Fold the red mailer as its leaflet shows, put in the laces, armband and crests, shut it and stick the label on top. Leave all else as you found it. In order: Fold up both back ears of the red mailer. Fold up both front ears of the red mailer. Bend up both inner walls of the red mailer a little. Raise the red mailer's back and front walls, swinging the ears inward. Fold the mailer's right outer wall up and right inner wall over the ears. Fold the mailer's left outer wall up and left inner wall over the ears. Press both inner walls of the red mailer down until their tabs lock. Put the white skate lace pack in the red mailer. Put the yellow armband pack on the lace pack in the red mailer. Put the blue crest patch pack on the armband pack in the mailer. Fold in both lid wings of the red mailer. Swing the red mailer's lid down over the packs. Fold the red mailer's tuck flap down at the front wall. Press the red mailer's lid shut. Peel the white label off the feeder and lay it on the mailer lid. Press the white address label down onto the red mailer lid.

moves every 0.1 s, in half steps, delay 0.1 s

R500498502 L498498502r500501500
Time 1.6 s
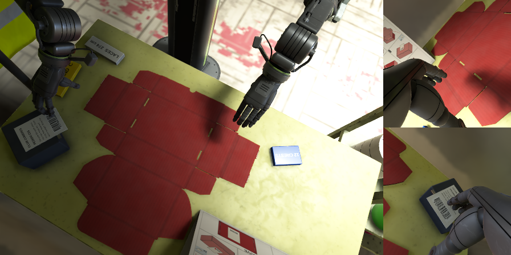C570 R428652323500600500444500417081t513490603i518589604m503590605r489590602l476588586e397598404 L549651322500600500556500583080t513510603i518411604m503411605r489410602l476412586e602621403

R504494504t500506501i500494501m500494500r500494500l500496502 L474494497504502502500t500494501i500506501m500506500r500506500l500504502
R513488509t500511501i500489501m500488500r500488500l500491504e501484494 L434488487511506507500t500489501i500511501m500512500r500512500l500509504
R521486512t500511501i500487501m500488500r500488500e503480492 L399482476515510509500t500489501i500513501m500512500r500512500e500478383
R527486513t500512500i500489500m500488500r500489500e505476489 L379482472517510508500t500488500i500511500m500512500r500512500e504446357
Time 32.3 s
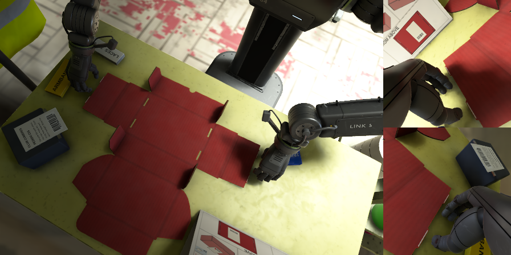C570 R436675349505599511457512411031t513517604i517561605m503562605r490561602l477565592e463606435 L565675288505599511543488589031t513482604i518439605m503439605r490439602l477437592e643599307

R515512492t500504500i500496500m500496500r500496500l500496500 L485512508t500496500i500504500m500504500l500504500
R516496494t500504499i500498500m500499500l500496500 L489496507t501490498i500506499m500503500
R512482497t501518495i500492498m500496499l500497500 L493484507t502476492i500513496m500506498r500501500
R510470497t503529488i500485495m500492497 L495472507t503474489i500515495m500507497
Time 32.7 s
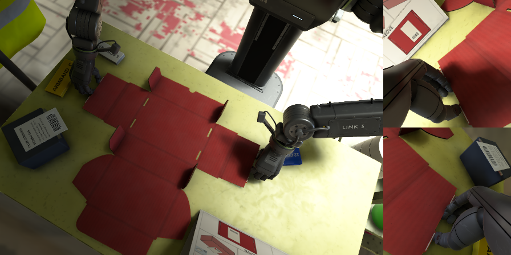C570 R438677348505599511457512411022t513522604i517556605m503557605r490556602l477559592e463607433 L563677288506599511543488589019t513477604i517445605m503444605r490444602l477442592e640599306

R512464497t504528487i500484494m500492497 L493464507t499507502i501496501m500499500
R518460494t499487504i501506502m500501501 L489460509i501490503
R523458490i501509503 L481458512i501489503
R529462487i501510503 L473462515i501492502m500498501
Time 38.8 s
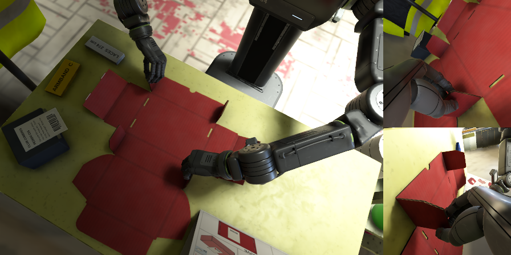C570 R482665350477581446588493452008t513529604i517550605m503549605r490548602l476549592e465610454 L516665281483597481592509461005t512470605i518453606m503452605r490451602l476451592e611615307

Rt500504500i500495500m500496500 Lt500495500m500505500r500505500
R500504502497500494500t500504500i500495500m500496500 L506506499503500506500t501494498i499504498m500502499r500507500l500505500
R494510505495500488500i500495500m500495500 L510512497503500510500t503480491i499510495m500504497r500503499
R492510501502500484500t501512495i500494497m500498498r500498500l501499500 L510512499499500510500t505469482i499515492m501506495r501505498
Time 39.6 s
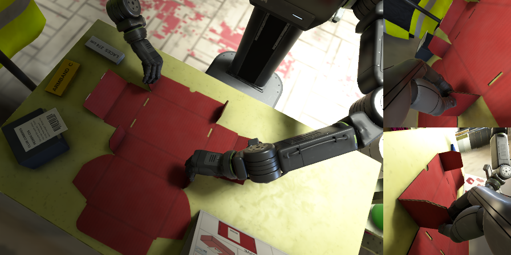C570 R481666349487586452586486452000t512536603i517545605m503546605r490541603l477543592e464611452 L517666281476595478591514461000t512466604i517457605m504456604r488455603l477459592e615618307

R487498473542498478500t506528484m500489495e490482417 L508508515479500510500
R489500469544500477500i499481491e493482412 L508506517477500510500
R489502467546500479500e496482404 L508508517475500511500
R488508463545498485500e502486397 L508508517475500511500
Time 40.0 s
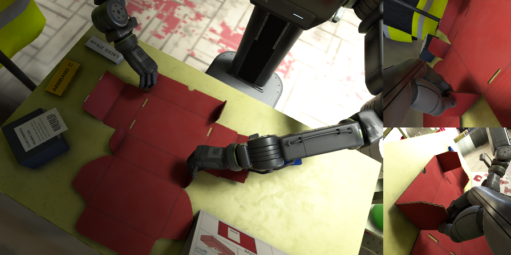C570 R480666346499596473585487449000t512536603i518545605m502547605r490541602l477542591e463608440 L517665283471589466590514459000t512466604i517457605m504456604r489456603l477459592e620616306

R490512459543496492500e509484391 L510508519475500511500
R491518455534494501500e511494394 L510510521475500511500
R493526452525492508500e516496402 L510510523475500511500
R493534454511486513500e516504422 L509512525475502509500
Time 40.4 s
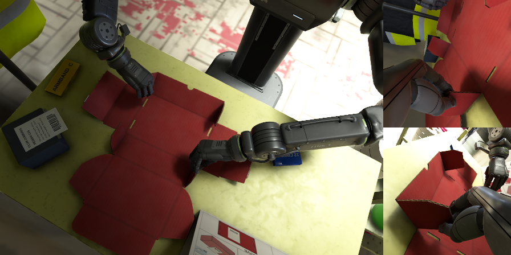C570 R478667340504600495586494449000t512536603i518545605m502547605r490541603l477542591e463606424 L519665284466581453590513458000t512466604i517457605m504456604r489456603l477459592e624612305

R496540460500482516500t506529483m502487493 L509512527477502506500
R499546468489480515500 L509514529480500502500
R499546474483480512500 L509516531484500498500t507469482m500507497r502508496
R498542482483484508500 L512522537487498493500
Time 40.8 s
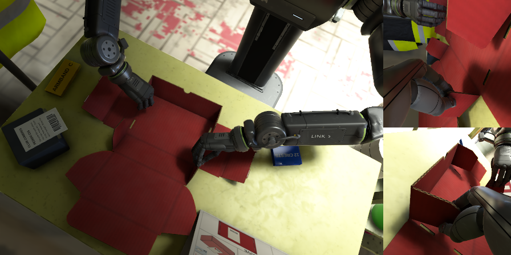C570 R478672334497600495591501458000t512536603i518545605m503548606r489541603l477542591e466607413 L520665288463573443589510455000t511466604i517457605m504456604r489456603l477459592e628616305

R497534490486490503500 L512528543491496489500
R497522494490496503500 L513538547494494484500t506468481m501508496r501505498
Rt507528484m501485492r500499499 L511546545496492482500l501501499
L508552539498490482500
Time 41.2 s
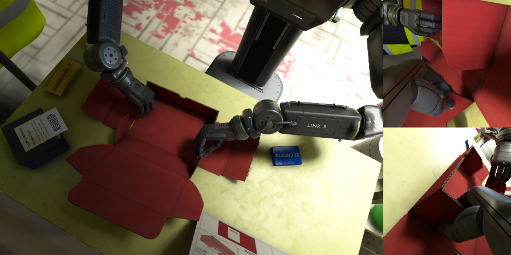C570 R477676332495599488593500463000t511536603i518544605m503548606r489541603l477542591e466610412 L522668295468571437590502457000t508467604i517457605m503457604r490457602l477458593e629620305

L505556532499488486500
Rt508529483 L506552521501490488500
L505542512l499501500
L504530504
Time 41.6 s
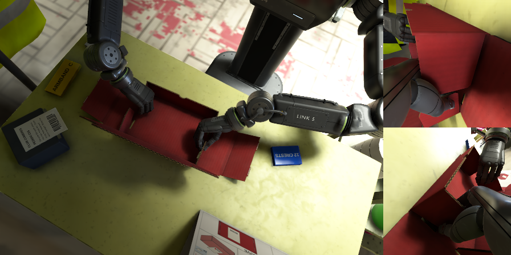C570 R477676332495599487593500463000t511535603i518544605m500547606r489541602l477542591e466610412 L523674300476572434592495461000t508467604i517457605m504457604r490457602l478459592e626625306

hold
hold
hold
Rt508529483m504485491
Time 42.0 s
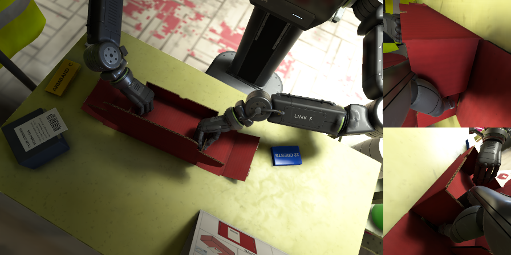C570 R477676332495599487593500463000t511535603i518544605m500547606r489541602l477542591e466610412 L523676301478572435592494462000t509467604i517457605m504457604r490457602l477458592e625626306

hold
R502502498t504516493i499491496m502492496 Lt510462474i498523486m500509495r501505498l499502499
R502498498t499500500i500499500m499500500 L502514496504498498500t511460472i498524486r501505497
R502482498t500499500i500501500m499501500r500501500l500501500 L502514498506498497500
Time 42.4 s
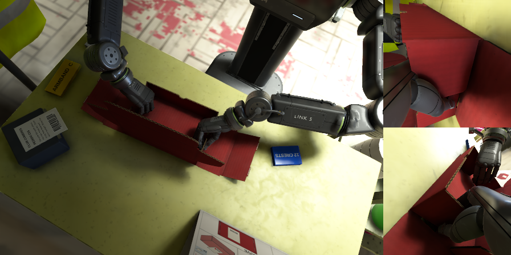C570 R477676332495599487593500463000t511535604i518544605m502547606r489541602l477542591e466610412 L523676301478573435592494462000t509467604i517457605m502457603r490458602l476459592e625626306

R504460498t500499500i500502500m499502500r500502500l500502500 L502514498508498497500
R504434498t500499499i500502499m499502499r500503500l500503500 L502514498e494492499
R502414500t500498500i500503500m499503500r500504500l500504500e501458508 L504512498504500498500i498525485r500503499e496496500
R498404502t501491500i500509500m500507499r500511500l500511500 L504512498e496498500
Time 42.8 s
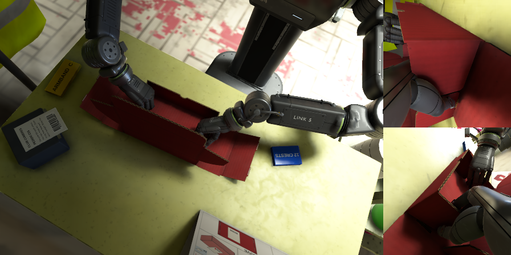C570 R477670331495599487593500463003t511532604i518546605m500550606r489543602l477544591e466608413 L523676301479575437592494462000t509466604i517457605m501457603r490458601l476459591e624625306

R492404503t501486501i500514501m502511500r500514500l499515501
R479422510502508498500t501482500i500517500m502515499r500516500l500516501
R458450520503522494500t501486500i499514500m502512500r500517500l500512501
R441478528505534489500m502507500l501511500
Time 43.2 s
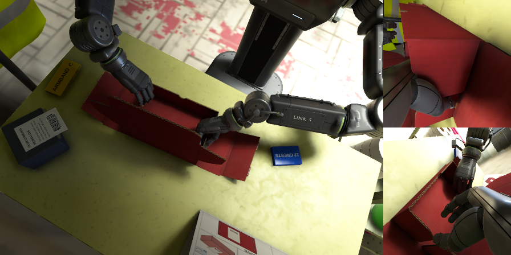C570 R475655332495599487592500461033t512517604i518562605m502563605r489559602l476561592e466601416 L523676301479575438592494462000t509466603i517457605m501457603r490458601l476459592e624624306

R433496531507542487500t500496500
R431504531507544487500m501501500
R431508531507544489500e493508533
R431512531507544489500e495506531
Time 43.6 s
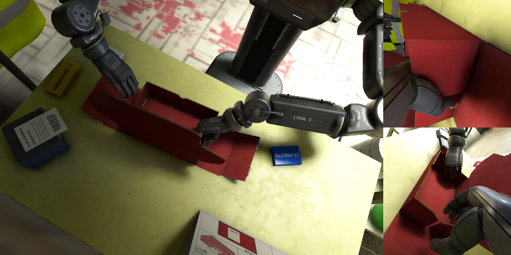C570 R464654338499600491581495441044t513511604i517567605m503567605r489568602l477569592e464602422 L523676301479575438592494462000t509466603i517457605m501457603r490458601l476459592e624624306

R429514531507546489500e497502530
R429516529507546487500
R429516529507546487500
R431520529509546489500
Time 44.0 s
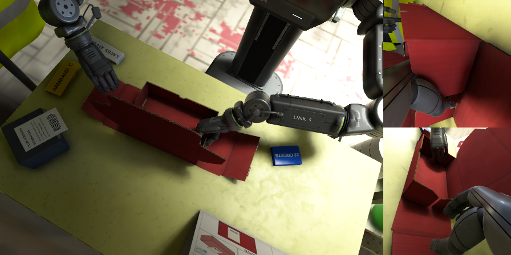C570 R452657343505600495562493422044t512511604i517567605m503568605r489568602l477569592e463603427 L523676301479575438592494462000t509466603i517457605m502457603r490458601l476459592e624624306

R431522529509546489500
R435524529509544489500
R436528527509544489500 Lt510460472i498526484m503510495
R442532524509544489500
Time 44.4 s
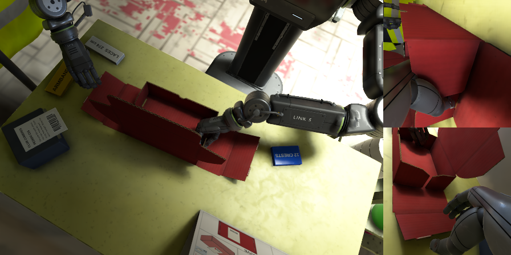C570 R441660348511599498540494409044t512511604i517567605m503568605r489568602l477569592e463605430 L523676301479576438592494462000t509466603i517457605m501457603r490458601l476459592e624624306

R450540521511544489500
R466550518511544489500
R485566510511542489500
R496560504509534491500
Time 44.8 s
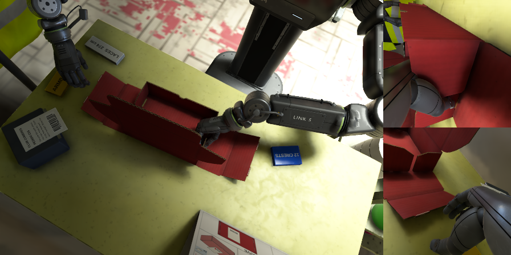C570 R433667351518598500516497401044t512511604i517567605m503568605r489568602l477569592e463608431 L523676301479576438592494462000t509466603i517457605m501457603r490458601l476459592e624624306

R502542502
R504518500
hold
hold
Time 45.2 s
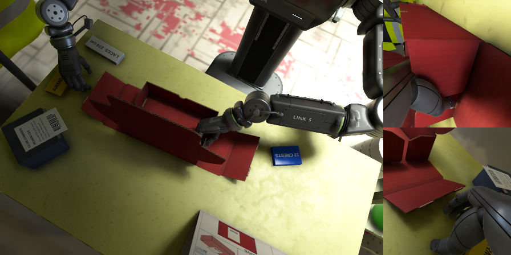C570 R433674351521598501504500400044t512511604i517567605m503568605r489568602l477569592e463610431 L523676301479576438592494462000t509466603i517457605m501457603r490458601l476459592e624624306

hold
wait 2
R525494487500500498500
R548488477
R565478469500494498500
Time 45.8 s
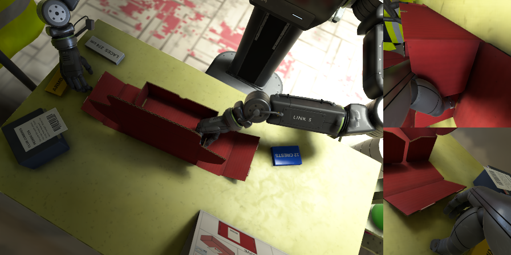C570 R435674351521598501504500400044t512511604i517567605m503568605r489568602l477569592e463610431 L523676301479576438592494462000t509466603i517457605m502457603r490458601l476459592e624624306

R567470469500486500500
R565474471494478501500 Lt509460472i498527483
R558482474488472501500
R544480479482468498500
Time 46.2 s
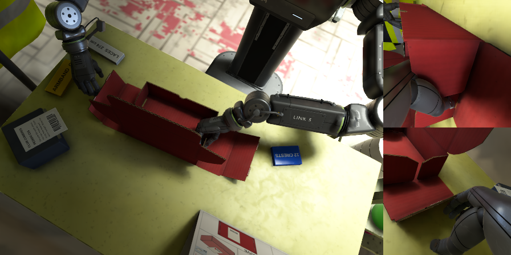C570 R445670346521598501512498401044t512511604i517567605m503568605r489568602l477569592e463608432 L523676301479576438592494462000t508466603i517457605m502457603r490458601l476459592e624624306

R532476483478466496500i501500501
R526468483473464495500
R530466483473464495500
R536464480472464497500
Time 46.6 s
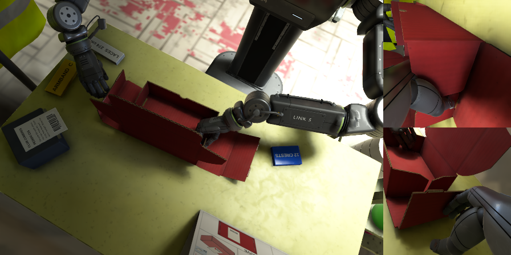C570 R451666343524597493530486406043t512511604i517566606m503568605r489568602l477569592e463610432 L523676301479576438592494462000t508466603i517457605m502457603r490458601l476459592e624624306

R544468477472466497500i502503500
R552472475470466499500i502504500e501528492 Lr500502499l500500501e498504500
R557478472470468497500e503536494
R561488472470468499500i501505500e503542488
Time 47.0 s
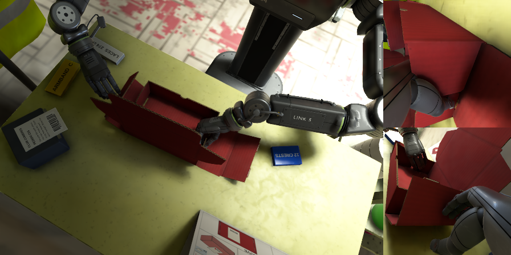C570 R458660339527594482547470417043t512511604i518565605m503568605r489568602l477569592e463613431 L523676301479576438592494462000t508466603i517457605m501457603r489458601l476458592e624624306

R563496469470470499500i501504500e504544483
R565506467472470499500e508546479
R563514469474470499500e509550471
R552520473478468502500e510544463
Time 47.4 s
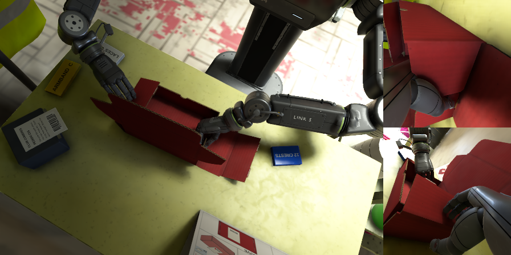C570 R468659334532590471560457433046t512511604i518570605m503568605r489568602l477569592e463619429 L523676301479576438592494462000t508466603i517457605m501457603r489457601l476458593e624623306

R538522480483468508500i500499500e510534461
R530522483489466513500i499498500
R528520483493466515500i499498500
R521516486495476513500i499498500
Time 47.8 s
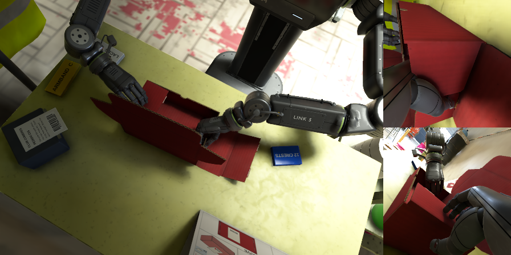C570 R474662330534588468573454450045t512511604i518569605m503568605r489568602l477569592e465625423 L523676301479576438592494462000t508466603i517457605m501457603r489457601l476458593e624623306

R513510493m500500501
hold
Ri500499500 L502510498
Lt509460472i498528482m503511495r501502500l501501499
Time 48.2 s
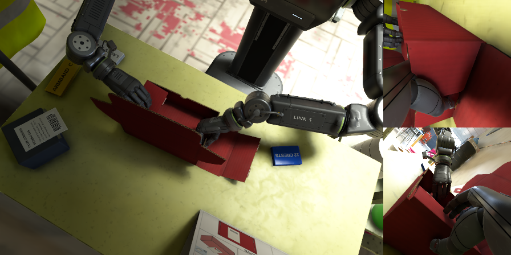C570 R476663329533589469578456457045t512511604i517568605m503568606r489568602l477569592e466626419 L523676301479576438592494462000t508466603i517457605m501457603r489457601l476458593e624623306

hold
R504506500503498508500t500505500r500495500l500497500
R510516501506498518500i500501500
R512524503507494527500t500505500r500495500 Lm502510495r500504499l500502499
R509530505507492533500t501500500i500499500l500497500
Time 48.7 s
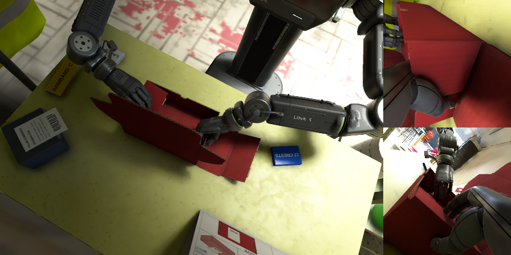C570 R477664329531590470580459457042t512514604i517568605m503568606r489565602l477567592e466625419 L523676301479576438592494462000t508466603i517457605m502457604r490457602l476458592e624623306

R502532504506490536500t501507499i500494499m500497499
R498534504508490537500 Lm501507497r501504498
R494532505508490535500i500495500l500498500
R494532505507490531500t500505500i500496500m500498500l500498500 Lm500506498l501501500
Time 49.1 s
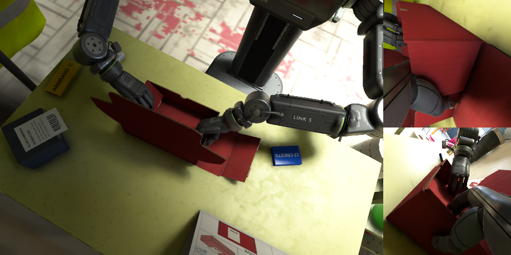C570 R477669330514596475588476460036t513517604i517565605m503566605r489563602l477564592e465624419 L523676301479576438592494462000t508466603i517457605m504457604r489458602l476459592e624623306

R494528503505492526500t500504500i500496500m500497500r500499500l500498500
R494524503504496520500t500505500i500496500l500498500
R494518503503498512500t500505499i500494500m500497500l500497500
Rt501506499i500493500m500496500r500499500
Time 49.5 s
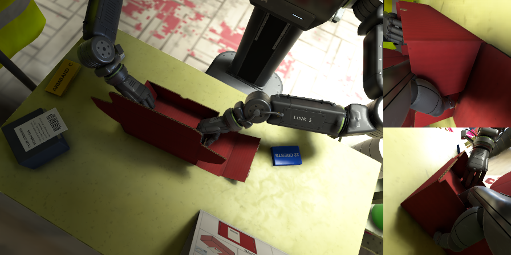C570 R475674331500598478593492464029t513523604i517564605m503564605r489562602l477562592e465623418 L523677301479576438592494462000t508466603i517457605m505457604r490457602l477458592e624623306

Rt501506498i500492499l500497500
Rt501507499i500491499m500496500r500498500
Rt501508498i500491498m500495499l500498500
R500500500500500500500t501508498i500490499 L500500500
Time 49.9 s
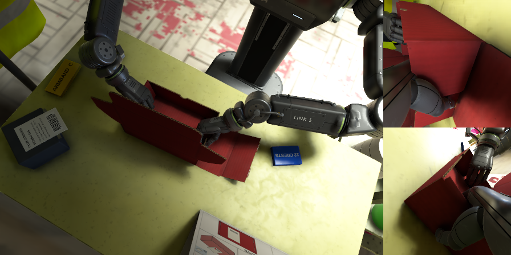C570 R475675331498598479593494464022t513527603i517562605m503561605r489561602l477559592e465623417 L523677301479576438592494462000t508466603i517457605m505457604r490457602l476458592e624623306

Rt501509497i500490498m500495499r501498500l500498500
Rt501511497i500490498
Rt501512496i500489498m500495499r500498500 Li498528481m500508496
Rt501513496i500489498r500498500l500499499
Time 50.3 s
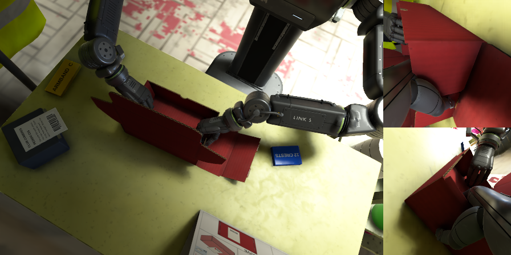C570 R475675331498598479593494464019t513528603i517560605m503559605r490559602l477557592e465623418 L523676301480576438592494462000t509466603i517457605m505457605r490457602l477458592e624623306

Rt501515495i500488498m501494499r500498499l500499500
Rt501516494i500487497r500497499l500498500 Lm499506497
hold
Rt501516494m500494498r500499500l500498500
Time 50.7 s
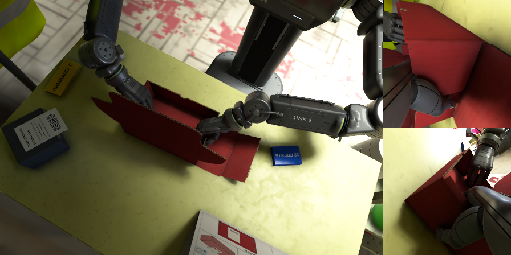C570 R475675331498598479593494464017t513529603i517558605m504558605r490557601l477556592e465623418 L523676301479576438592494462000t509466603i517457605m505457604r490457602l477458592e624623306

Lm499507496
hold
hold
R502502500500502500500 Lt508461473m501509496l501501499
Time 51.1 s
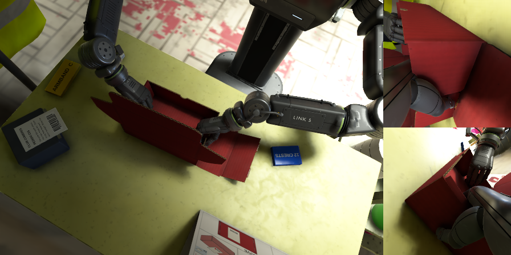C570 R475675331498598479593494464016t513529603i518558605m504557605r490557602l477554592e465623418 L523676301480576438592494462000t509466603i517457605m503457604r490457602l477458592e624623306

hold
hold
R502502498
hold
